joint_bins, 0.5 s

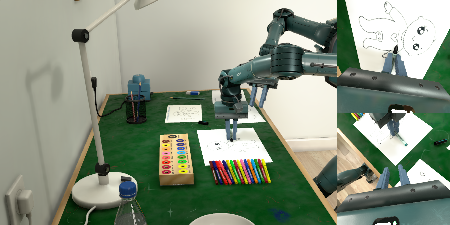R joints 112 62 -123 136 -103 40 19, 372 -125 85, 29 49 -82, 86 -51 -1, 26. L joints 99 9 -115 82 103 -68 -25, 478 6 14, -1 -1 -100, 100 -6 -1, 11. Torso joints 265. Base. Camera 624 1404 594, 5 -94 -33, -100 -3 -4

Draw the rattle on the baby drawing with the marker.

128 128 128 128 128 128 128 60 135 134 128 135 132 130 127 0 128 128 128 128
